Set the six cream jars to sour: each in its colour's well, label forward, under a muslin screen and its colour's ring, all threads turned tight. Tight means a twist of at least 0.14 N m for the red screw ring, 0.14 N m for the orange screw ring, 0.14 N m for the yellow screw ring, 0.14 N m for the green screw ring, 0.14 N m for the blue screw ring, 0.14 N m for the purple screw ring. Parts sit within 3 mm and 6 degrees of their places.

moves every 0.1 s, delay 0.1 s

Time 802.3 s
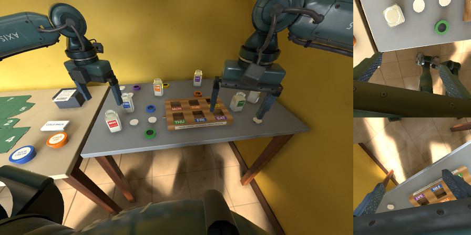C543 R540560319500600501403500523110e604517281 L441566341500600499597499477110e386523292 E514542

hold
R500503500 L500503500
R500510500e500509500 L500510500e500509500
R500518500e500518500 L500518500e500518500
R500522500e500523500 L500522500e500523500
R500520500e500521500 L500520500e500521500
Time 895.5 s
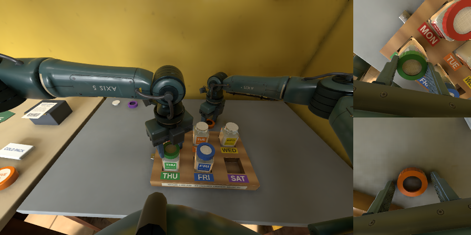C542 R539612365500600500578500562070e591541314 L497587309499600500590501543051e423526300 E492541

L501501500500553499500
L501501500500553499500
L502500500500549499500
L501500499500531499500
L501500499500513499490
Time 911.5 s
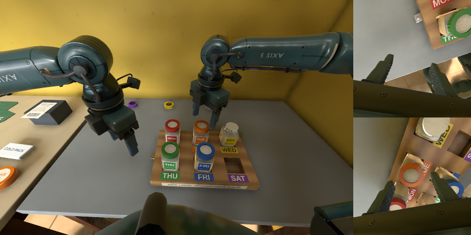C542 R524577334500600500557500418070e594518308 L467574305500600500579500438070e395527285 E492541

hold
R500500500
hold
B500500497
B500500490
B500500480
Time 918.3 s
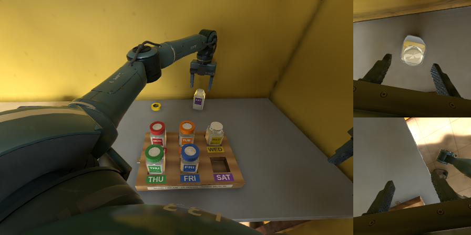C542 R593574284500600500478500402070e621518215 L531584400500600500595500468076e479535346 E540541

L501503500
L503518502
L503534504
L502541503
L501538501
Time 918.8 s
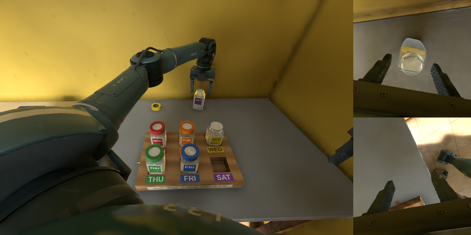C542 R593574284500600500478500402070e621518215 L532593401500600500595500468076e480538346 E540541

L501529500
L500519500
L500509500
hold
L500500500
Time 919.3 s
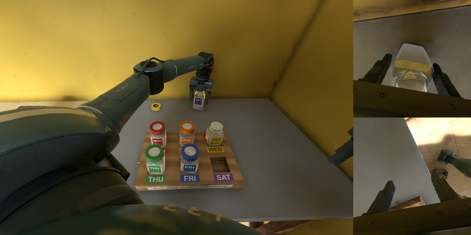C542 R593574284500600500478500402070e621518215 L532604401500600500595500468076e481544346 E540541

L500500500
L500500500500500500460
L500500500500500500460
L500500500500500500460
L500500500500500500460
L500500500500500500460
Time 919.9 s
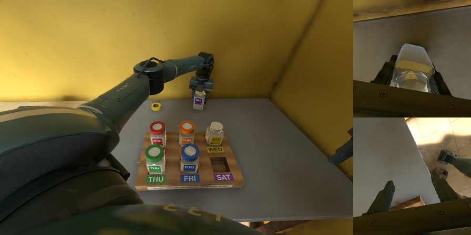C542 R593574284500600500478500402070e621518215 L532604401500600500595500468054e481544346 E540541

L500500500500500500490
L500498500500500500490
L500486499500499500490
L501472496500498500500
L501463486500497500500
L501461475500496500500
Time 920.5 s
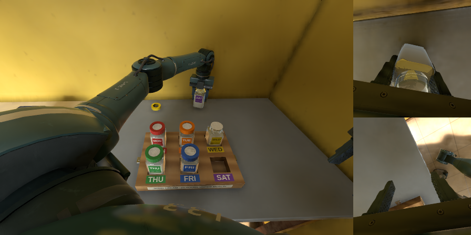C542 R593574284500600500478500402070e621518215 L532599400500600500595500470054e480542346 E540541

L502465464500495500500
L503470456500495500500
L503476450500496500500e475486501
L503479449499496500500
L503482448499496500500
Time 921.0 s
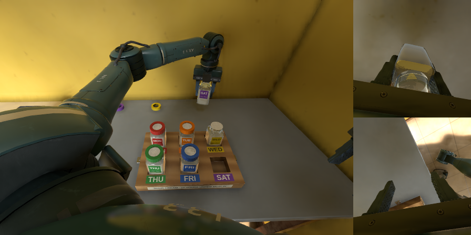C542 R593574284500600500478500402070e621518215 L533583381500600501597500477054e466534348 E540541

L503483448499495500500
L503483447499495499500
L503483447499496499500
L504483447500496500500
L504484447500496500500
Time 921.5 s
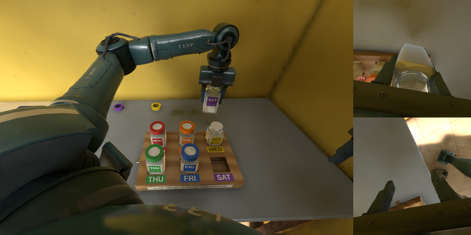C542 R593574284500600500478500402070e621517215 L534574354500600500599500485054e460530347 E540541

L504484447499496500500e509486497
L503486448499496500500
L504491447499495500500
L504500447500495500500
L504516453500496500500
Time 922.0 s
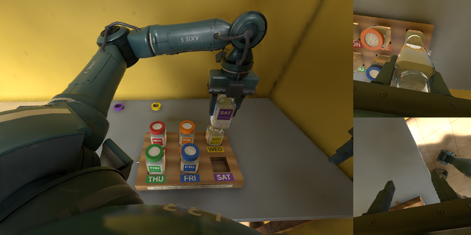C542 R593574284500600500478500402070e621517215 L536567327500600500600500493054e465524346 E540541

L503530461499496500500
L502539473499496500500
L501540484499496500500
L501535492500496499500
L500528497500497499500e502510501
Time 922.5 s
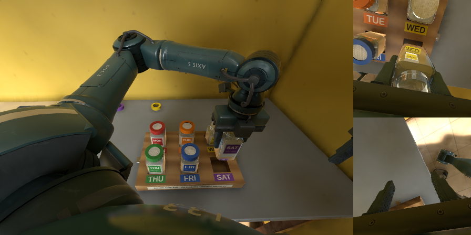C542 R593574284500600500478500402070e621517215 L538582309500600500600500501054e473528346 E540541

L500515499
hold
L500499500
hold
L500500500
L500505501500500501500
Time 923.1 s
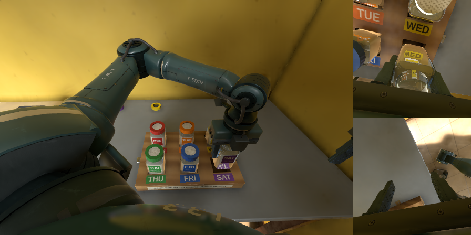C542 R593574284500600500478500402070e621517215 L538590308500600500600500503054e473531347 E540541

L500511501501500502500
L500516501
L500518500
L499518500
L500514500
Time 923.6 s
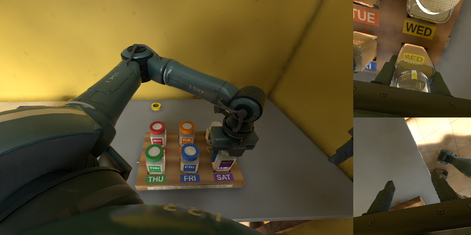C542 R593574284500600500478500402070e621517215 L538598308499600501600501503054e475535347 E540541

L500510500
L500505500
L500502500
hold
hold
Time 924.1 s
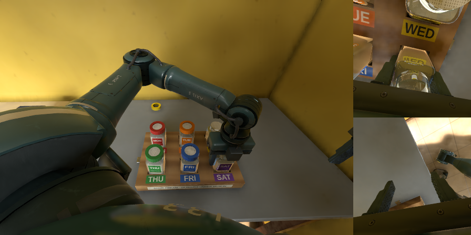C542 R593574284500600500478500402070e621517215 L538602309499600501600501503054e475537347 E540541

L500500500500500500516
hold
hold
hold
L500497500
L500483499499500499500
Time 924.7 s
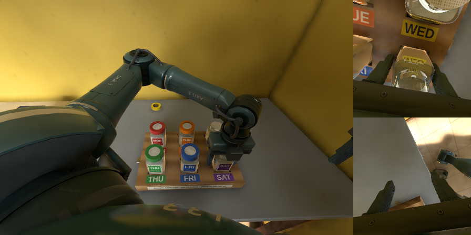C542 R593574284500600500478500402070e621517215 L538602309499600501600501503070e475537347 E540541

L500466500499499499500
L498452502500496499500
L494446507500493500500e488473498
L484453522500490500500e473477499
L473466538500488500500e456488501
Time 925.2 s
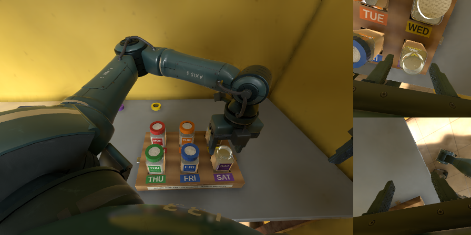C542 R593574284500600500478500402070e621517215 L537583310500600500600500509070e471529347 E540541

L465485548499487500500e446502501
L462500552499486500500e447510498
L462510554500486501500e450513495
L462514553501487501500
L462515552501487500500
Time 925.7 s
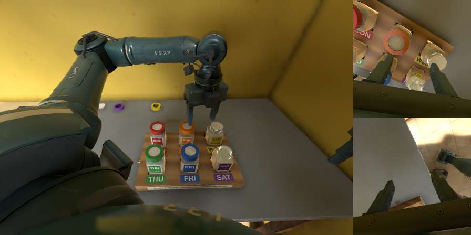C542 R593574284500600500478500402070e621517215 L519576334500600499595500532070e445529346 E540541

L461515553500486500500
L462515553500486501500
L463515553500487501500
L463515552501487500500e480506491
L462515553501486500500e486502493
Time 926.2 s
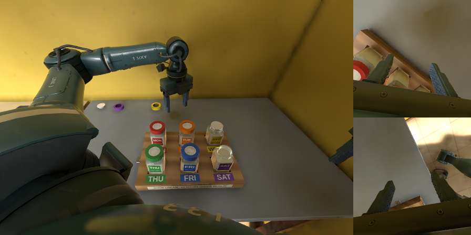C542 R593574284500600500478500402070e621517215 L499584361500600499584500554070e428536341 E540541

L463515552501486500500
L463515552500487500500
L466516548500487500500
L470517543501487501500
L478518533501488501500
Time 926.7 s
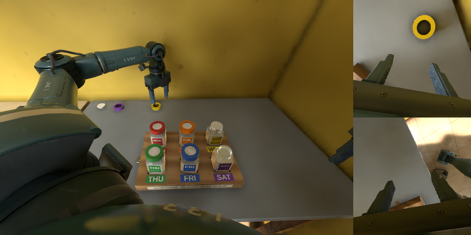C542 R593574284500600500478500402070e621517215 L479592388501600499568500573070e423538338 E540541

L485518524501490500500
L493512513
hold
L501500500
hold
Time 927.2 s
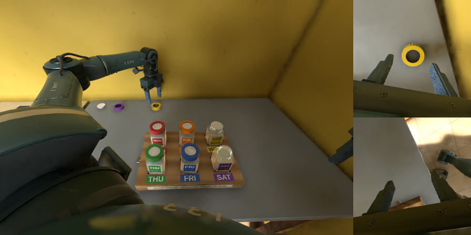C542 R593574284500600500478500402070e621517215 L472599399500600500557500582070e426540340 E540541

L501503500
L503517501
L504531501
L503532501
L501523500
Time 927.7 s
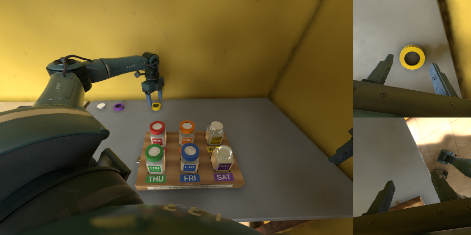C542 R593574284500600500478500402070e621517215 L473606399500600500558500582070e427542340 E540541

L500511500
L500504500
hold
hold
L500499500500500500460
L500499500500500500460
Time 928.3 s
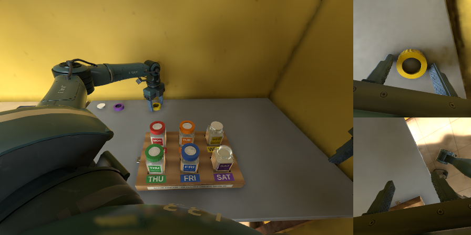C542 R593574284500600500478500402070e621517215 L473612399500600500558500582070e428544341 E540541

L500500500500500500460
L500500500500500500460
L500500500500500500460
L500500500500500500490
L500498500500499500490
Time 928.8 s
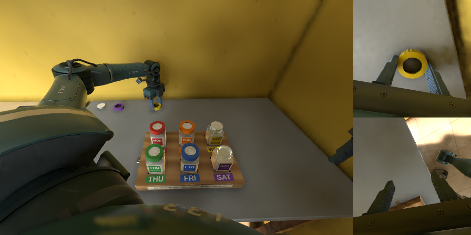C542 R593574284500600500478500402070e621517215 L473612399500600500558500582051e428544341 E540541

L503486497500495500490
L508473492500490500500
L518468481500486500500
L528471470500483500500e498489498
L536475463500482500500
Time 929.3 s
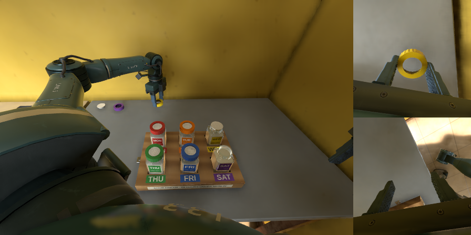C542 R593574284500600500478500402070e621517215 L478602394500600500544500590051e426541340 E540541

L540477459500481500500
L541480458499481500500
L541481458499481500500
L541481458499481499500
L541481458500481499500
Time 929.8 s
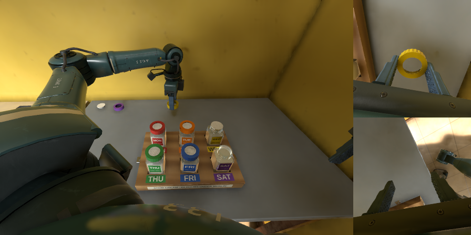C542 R593574284500600500478500402070e621517215 L499590372500600500512500599051e430537342 E540541

L541481458500481500500e525487508
L541482458500481500500
L541481458500481499500
L541483458499481499500
L539485460499481499500
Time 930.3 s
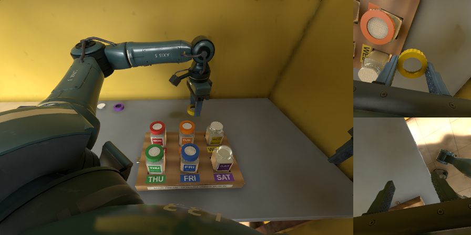C542 R593574284500600500478500402070e621517215 L521580350500600501478499597051e444532346 E540541

L535489464500481500500
L528496471500483500500e531490500
L521502478500486500500e523492499
L512504488499492499500
L504502496
